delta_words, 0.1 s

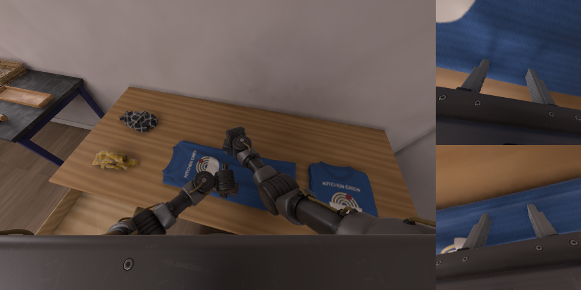R 85 791 471, 4 99 15, 97 0 -24, 64. L 35 791 263, 4 99 15, 97 0 -24, 64. Base. Head 0 56. Camera 1629, 0 83 56, 100 0 0

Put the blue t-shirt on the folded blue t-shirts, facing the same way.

R down 10 near 1 tipaway 0 L left 2 down 11 near 2 B500500500
